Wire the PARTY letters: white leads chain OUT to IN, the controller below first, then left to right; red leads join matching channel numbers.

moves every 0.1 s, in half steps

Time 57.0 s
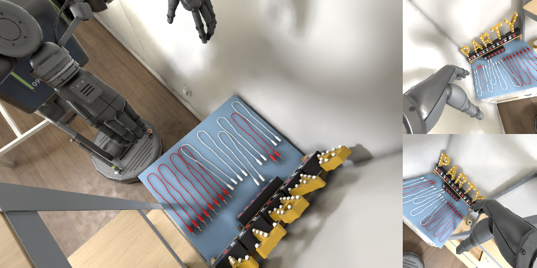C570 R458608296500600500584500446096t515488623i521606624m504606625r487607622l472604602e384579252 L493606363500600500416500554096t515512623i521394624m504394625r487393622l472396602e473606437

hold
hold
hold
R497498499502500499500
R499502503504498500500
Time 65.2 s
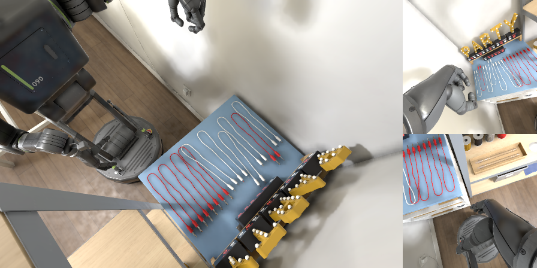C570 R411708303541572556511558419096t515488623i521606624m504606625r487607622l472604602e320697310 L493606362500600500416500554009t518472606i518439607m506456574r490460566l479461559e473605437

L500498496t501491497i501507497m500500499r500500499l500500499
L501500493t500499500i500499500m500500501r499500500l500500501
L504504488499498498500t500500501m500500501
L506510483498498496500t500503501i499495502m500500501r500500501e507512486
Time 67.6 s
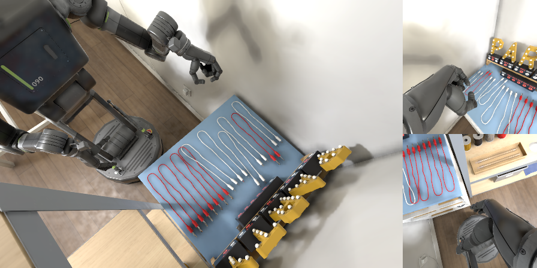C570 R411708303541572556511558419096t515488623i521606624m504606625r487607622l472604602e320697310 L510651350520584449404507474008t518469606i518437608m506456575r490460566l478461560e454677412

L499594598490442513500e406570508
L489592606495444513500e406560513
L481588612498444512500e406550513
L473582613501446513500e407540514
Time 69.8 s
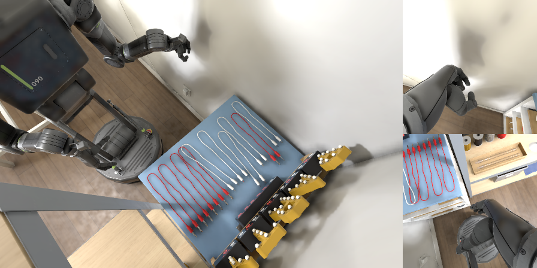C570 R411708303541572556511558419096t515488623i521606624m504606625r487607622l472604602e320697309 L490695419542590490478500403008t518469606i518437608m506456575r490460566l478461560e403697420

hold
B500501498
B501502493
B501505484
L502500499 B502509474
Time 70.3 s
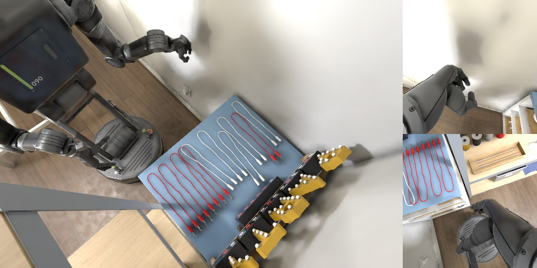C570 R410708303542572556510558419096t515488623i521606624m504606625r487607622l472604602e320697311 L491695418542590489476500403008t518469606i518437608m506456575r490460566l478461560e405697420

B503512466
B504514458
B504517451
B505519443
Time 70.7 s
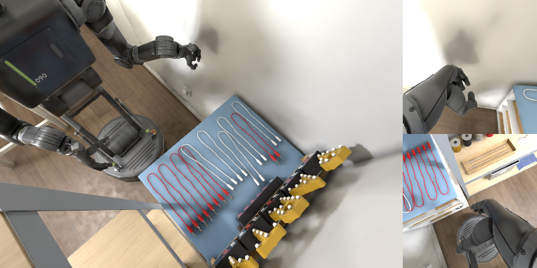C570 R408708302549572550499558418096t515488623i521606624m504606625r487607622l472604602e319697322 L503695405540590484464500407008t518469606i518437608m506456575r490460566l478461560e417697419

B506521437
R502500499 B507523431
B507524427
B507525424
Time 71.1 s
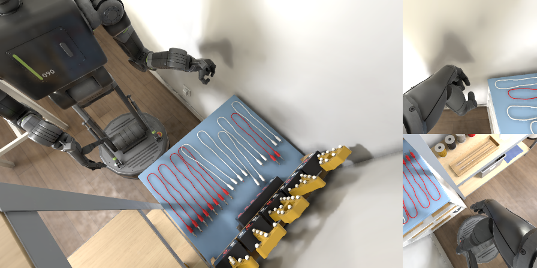C570 R404708302558572539482558420096t515488623i521606624m504606625r487607622l472604602e321697338 L518696383536590476446500416008t518469606i518437608m506456575r490460566l478461560e436697414

B508527420
B508527420
B508527418
B508527419
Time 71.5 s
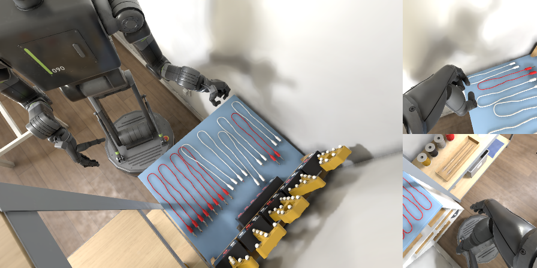C570 R399708302565572524463558427096t515488623i521606624m504606625r487607622l472604602e327697358 L529696354529590468427499432008t518469606i518437608m506456575r490460566l478461560e458697403

B508527419
B508526423
B508525425
B507523430
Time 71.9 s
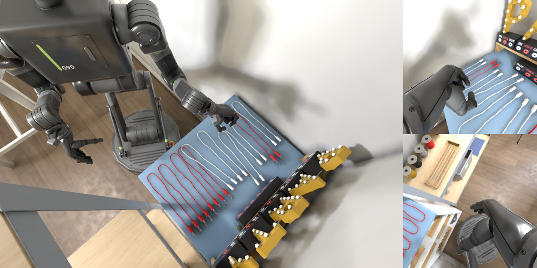C570 R394708303569572508447558438096t515488623i521606624m504606625r487607622l472604602e338697375 L533696323520590462413499451008t518469606i518437608m506456575r490460566l478461560e475697387

B506521436
B505519442
B504517449
B504515456
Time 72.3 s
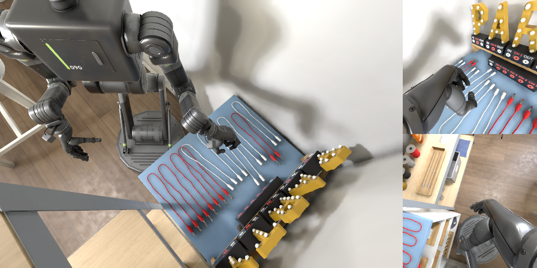C570 R391708305569572496438558447096t515488623i521606624m504606625r487607622l472604602e348697386 L531696302514590460406499466008t518469606i518437608m506456575r490460566l478461560e486697374

B503512463
B502509472
B502507481
B501504490
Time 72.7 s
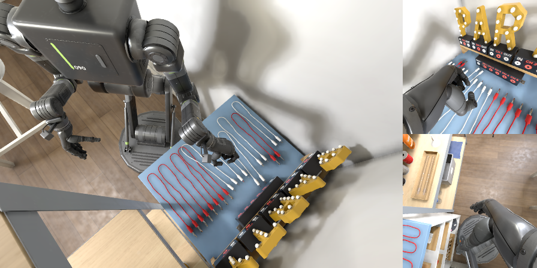C570 R389708306569572489433558454096t515488623i521606624m504606625r487607622l472604602e354697390 L528696288510590458403499476008t518469606i518437608m506456575r490460566l478461560e490697366

hold
hold
hold
hold
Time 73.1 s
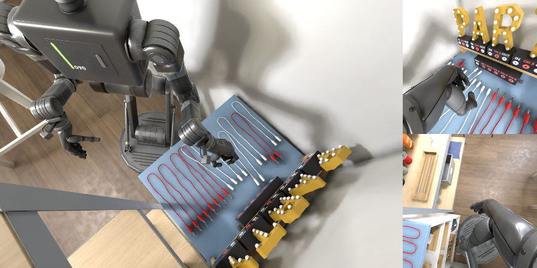C570 R389708307569572488432558454096t515488623i521606624m504606625r487607622l472604602e354697390 L528695287510590458403500477008t518469606i518437608m506456575r490460566l478461560e490697365

hold
hold
hold
hold
E502501
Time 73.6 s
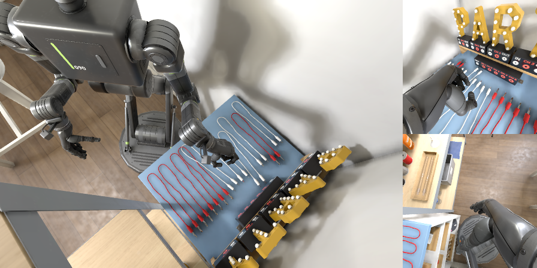C570 R389708306569572489432558454096t515488623i521606624m504606625r487607622l472604602e354697390 L528696287510590458403499477008t518469606i518437608m506456575r490460566l478461560e490697365

E517506
E545517
E579530
E609541
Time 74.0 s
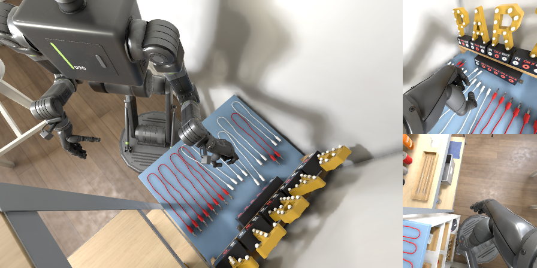C570 R389708306569572488432558454096t515488623i521606624m504606625r487607622l472604602e354697390 L528695287510590458403500477008t518469606i518437608m506456575r490460566l478461560e490697365

E627548
E631549
E620545
E594536
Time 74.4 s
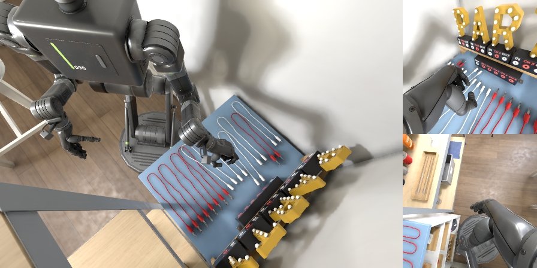C570 R389708307569572488432558454096t515488623i521606624m504606625r487607622l472604602e354697390 L528695287510590458403500477008t518469606i518437608m506456575r490460566l478461560e490697365

E559523
hold
hold
hold
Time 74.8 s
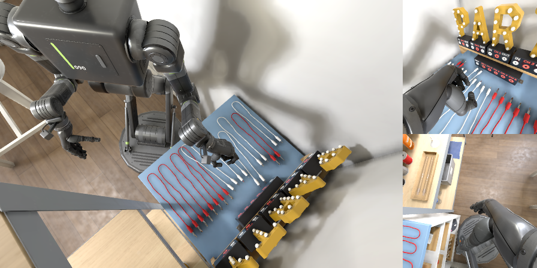C570 R389708307569572489432558454096t515488623i521606624m504606625r487607622l472604602e354697390 L528695287510590458403500477008t518469606i518437608m506456575r490460566l478461560e490697365

hold
hold
hold
L515512497
L535526495503500501500
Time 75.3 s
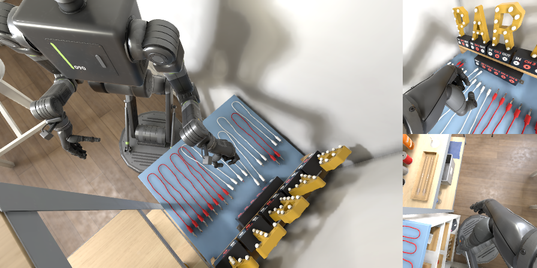C570 R389708306569572488432558454096t515488623i521606624m504606625r487607622l472604602e354697390 L530697287509590458403500477008t518469606i518437608m506456575r490460566l478461560e490697366

L560544496506498501500
L579558495507498500500
L590568495507498500500e534490511
L592570494507498503500e539488505
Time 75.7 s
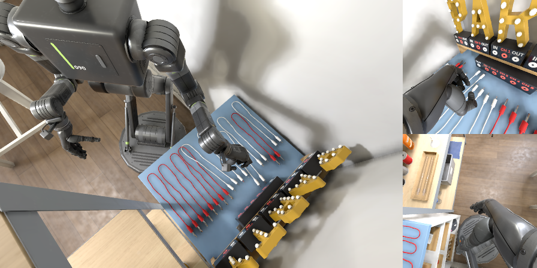C570 R389708306569572488432558454096t515488623i521606624m504606625r487607622l472604602e354697390 L547710286509593463403500476008t518469606i518437608m506456575r490460566l478461560e495696368

L592568494507498503500
L590566495507498500500
L592568494507498500500
L587564493507498500500
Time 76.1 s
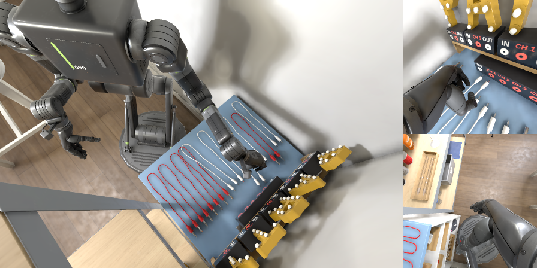C570 R389708306569572488432558454096t515488623i521606624m504606625r487607622l472604602e354697390 L563722286508594467403499475008t518469606i518437608m506456575r490460566l478461560e502694365

L569550495e534488482
L550536495504498499500
L525518498
hold
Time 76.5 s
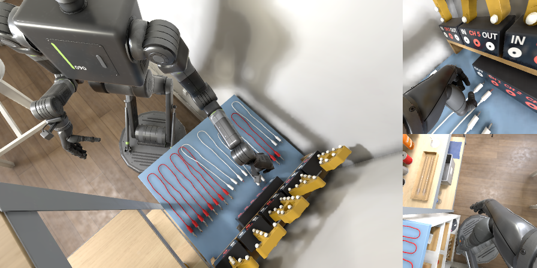C570 R389708306569572488432558454096t515488623i521606624m504606625r487607622l472604602e354697390 L575731285508595470404500474008t518469606i518437608m506456575r490460566l478461560e508692362

hold
hold
hold
L502514492500506500500t499503500i499497500
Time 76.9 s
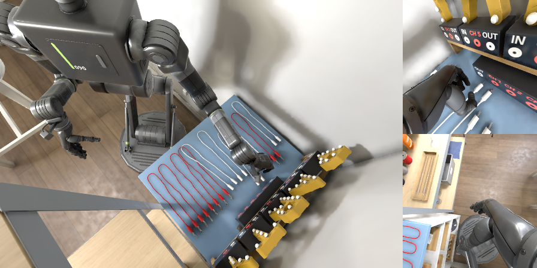C570 R389708307569572489432558454096t515488623i521606624m504606625r487607622l472604602e354697390 L574731285508595470404500474008t518469606i518437608m506456575r490460566l478461560e507692362

L504528488500510500500
L505534489500508500500
L503530493500504500500
L499526496
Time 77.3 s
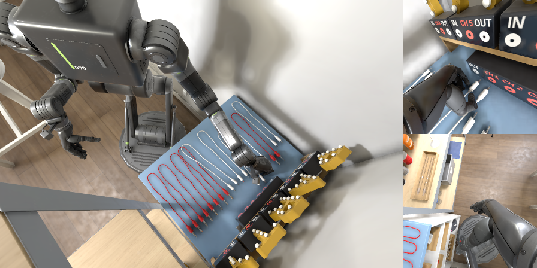C570 R389708306569572489432558454096t515488623i521606624m504606625r487607622l472604602e354697390 L576737284506595470402500478012t517472606i517434608m506456575r490460566l478461560e508692361

L498520497
L498510497
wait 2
Lt501500501
hold
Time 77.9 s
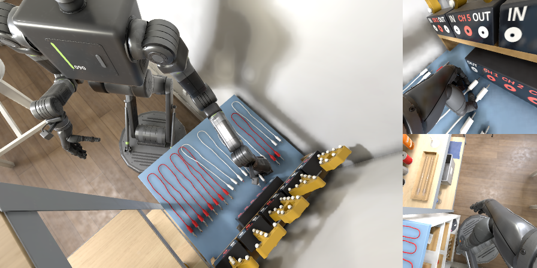C570 R389708307569572488432558454096t515488623i521606624m504606625r487607622l472604602e354697390 L576739283506595470402500479012t517472606i517434607m506456575r490460566l478461560e507692361

L499502498
L501500497
L503498493
L505498489t500501501
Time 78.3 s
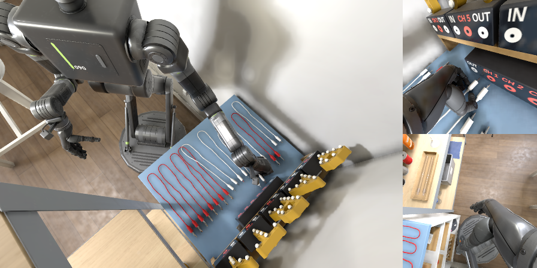C570 R389708307569572489432558454096t515488623i521606624m504606625r487607622l472604602e354697390 L576739283506595470402500479012t518472606i517434608m506456575r490460566l478461560e508692360

L506500487
L503502491
L501504494
hold
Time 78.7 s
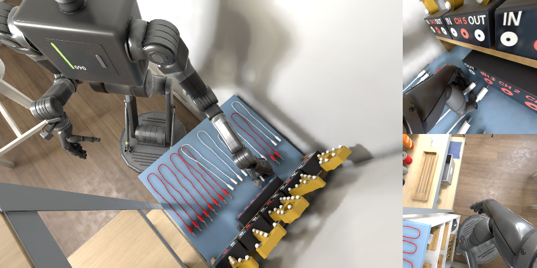C570 R389708307569572488432558454096t515488623i521606624m504606625r487607622l472604602e354697390 L577739281506595470402500479012t517473606i517434608m506456575r490460566l478461560e509691358

hold
hold
Lt500495500i500505500
hold
Li501505500
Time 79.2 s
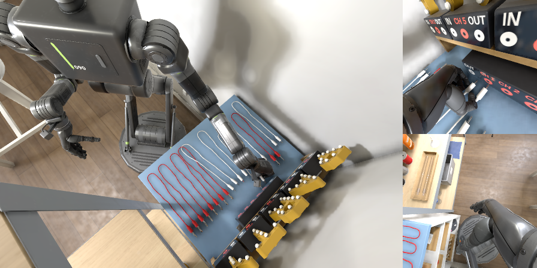C570 R389708307569572489432558454096t515488623i521606624m504606625r487607622l472604602e354697390 L577739281506595470402500479009t517471606i518437608m506457574r490460566l478461560e509691358

Li501505500
Li501505500
Lt500497500i500505500
Lt500496500i500505500
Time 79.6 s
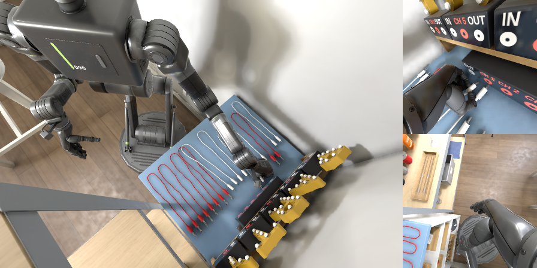C570 R389708307569572488432558454096t515488623i521606624m504606625r487607622l472604602e354697390 L577739281506595470402500479004t517469606i519442608m506457574r490460566l478461560e509691358

Lt500498499i500503499r500500499l501500499
Lt501493497i501507496m500500497r500500497l501499498
Lt502488494i503512493l501500497
L497502499t502487494m500500497r500500497l501500497
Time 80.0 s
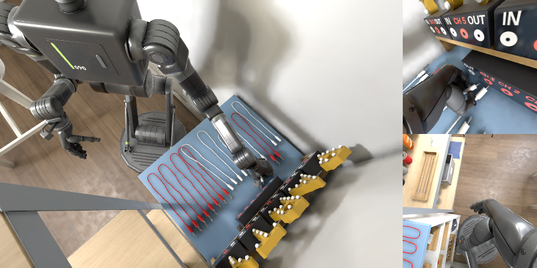C570 R389708306569572489432558454096t515488623i521606624m504606625r487607622l472604602e354697390 L577740281506595470402500479001t517466605i519445607m506457572r490460564l479461558e509691358

Li502511494m500500497r500500497l501500497
Lm500500497r500500497
Lm500500497r500500497l500500498
Li499512493m500500497r500500497l500500498
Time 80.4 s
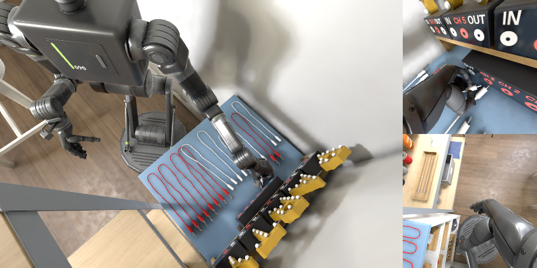C570 R389708307569572488432558454096t515488623i521606624m504606625r487607622l472604602e354697390 L577740281506595470402500479000t517465605i522445608m506457569r490460561l480461555e509691358

hold
L497498499t502488494m500500497r500499497l500499498
L495490503
L490480507t502489495m500500497l500499498
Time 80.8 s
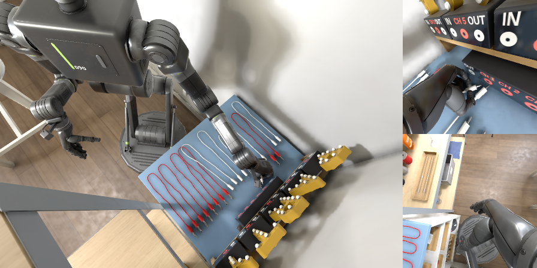C570 R389708306569572489432558454096t515488623i521606624m504606625r487607622l472604602e354697390 L577739281506595470402500479000t516465605i520445608m506456565r491459558l479460552e508691358

L488466511500498500500t502492497i500509496m500499498r499499499
L489462512500490500500t502495498i500506497r499499499l500499499e501500509
L494472509501480504500i500506497m500499499
L497484507502472506500r500499499
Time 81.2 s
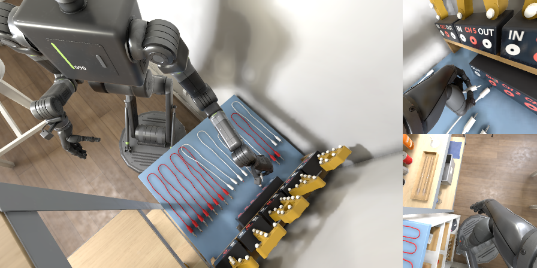C570 R389708307569572488432558454096t515488623i521606624m504606625r487607622l472604602e354697390 L575733284507595470404499472000t516465606i520444608m506455563r490458556l478459551e508692360

L501490504502466506500r500498499l500499500
L501492504502464506500
L499492506503462508500
L499494506504462507500
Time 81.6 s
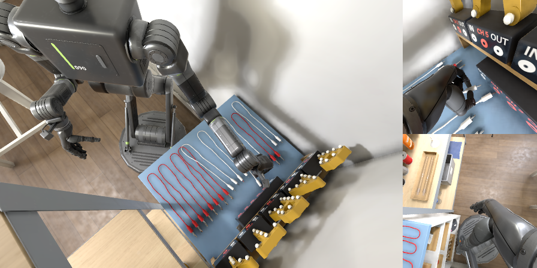C570 R389708306569572489432558454096t515488623i521606624m504606625r487607622l472604602e354697390 L576732285509596473414494449001t517465606i519444608m506455563r490457556l478458551e506692351

L499494506504462507500
L501494504503464508500
L502494506502464506500
L504498502502468506500
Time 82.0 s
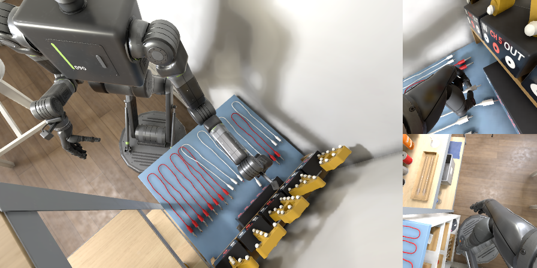C570 R389708306569572488432558454096t515488623i521606624m504606625r487607622l472604602e354697390 L576731287511597478431491428001t517465606i519444608m506455563r490457556l478458551e505690342

L507508496502476503500
L509516492502486503500
L508518490
L506514491
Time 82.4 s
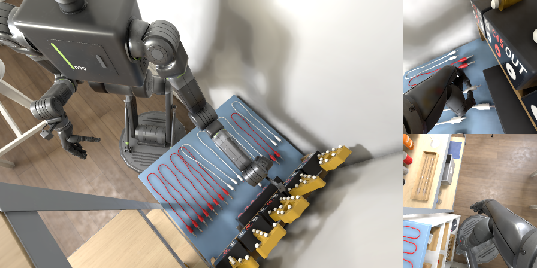C570 R389708306569572489432558454096t515488623i521606624m504606625r487607622l472604602e354697390 L578734286511597480440491421001t517465606i519444608m506455563r490457556l478458551e507688336

hold
hold
hold
hold
L502500496499506498500
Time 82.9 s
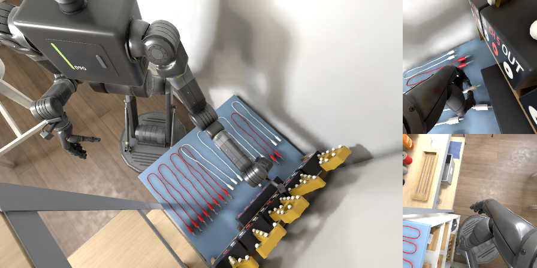C570 R389708306569572489432558454096t515488623i521606624m504606625r487607622l472604602e354697390 L579735285511597480440491421001t517465606i519444608m506455563r490457556l478458551e507688336

L507500493499512498500
L509500492499514498500
L511500491499510498500
L508498490
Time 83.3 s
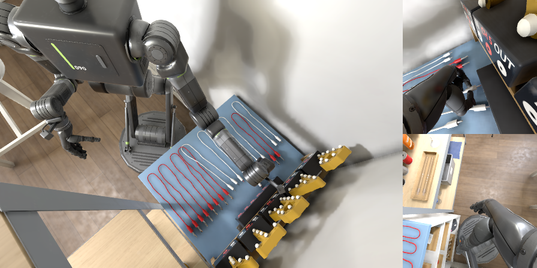C570 R389708306569572489432558454096t515488623i521606624m504606625r487607622l472604602e354697390 L580735284510597479434491425001t517465606i519444608m506455563r490457556l478458551e508688337

L506496491500502500500
L503496493
Lt502493497i501508496
Lt502492496i501509495
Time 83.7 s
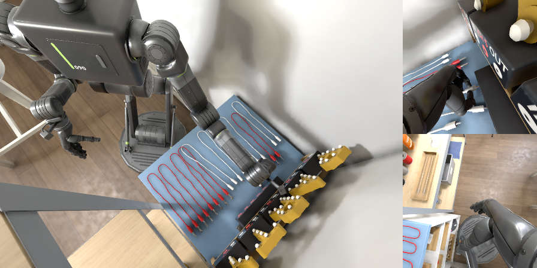C570 R389708307569572488432558454096t515488623i521606624m504606625r487607622l472604602e354697390 L581735283510597479433491426001t516465606i519444608m506455563r490457556l478458551e509687336

Lt502491496i501510494
Lt502490495i502511493
L496498498t503488494i503513492
L491498504
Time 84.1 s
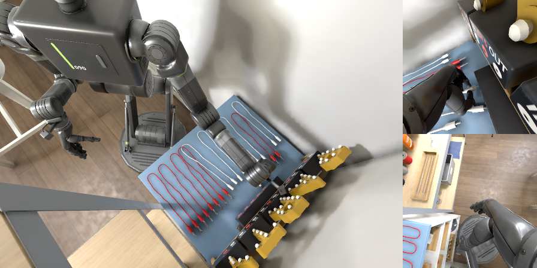C570 R389708306569572489432558454096t515488623i521606624m504606625r487607622l472604602e354697390 L581735283510597478433491426000t516465606i519445608m506455563r490457556l478458551e509687336

L488500508
Lt501491496i502509495
Lt501495498i501506497
hold
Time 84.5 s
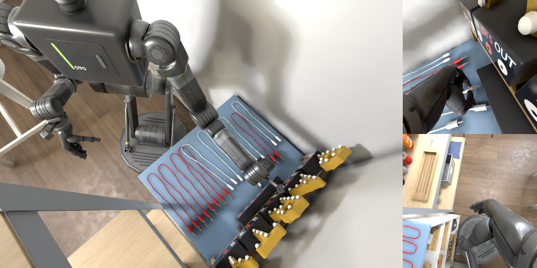C570 R389708306569572488432558454096t515488623i521606624m504606625r487607622l472604602e354697390 L580735284510597478433491426000t516465606i519445608m506455563r490457556l478458551e508688337

hold
L499494496500498500500
L501492494499498498500
L503492493499498498500
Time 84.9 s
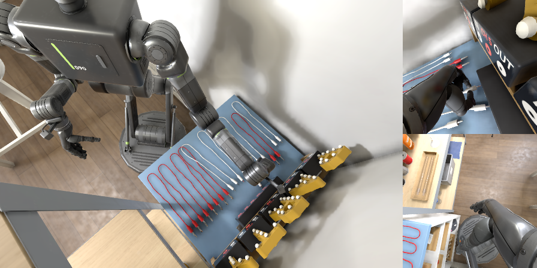C570 R389708306569572489432558454096t515488623i521606624m504606625r487607622l472604602e354697390 L580735284510597478434490426001t516466606i519445608m506455563r490457556l478458551e508688337

L504494492
L504496492
L503498493
L503498493t501494497i502507496
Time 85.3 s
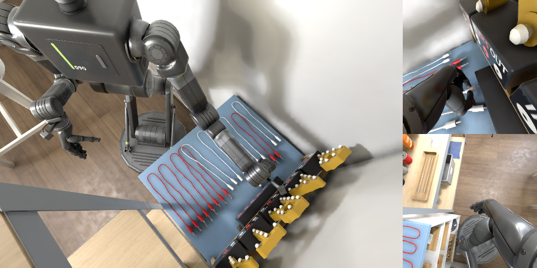C570 R389708307569572488432558454096t515488623i521606624m504606625r487607622l472604602e354697390 L581734283511597478434490426001t516465606i519445608m506455563r490457556l478458551e508687336

Lt501493496i502509495
Lt502491496i502510494
Lt502490495i501511493
Lt503489495i502512493
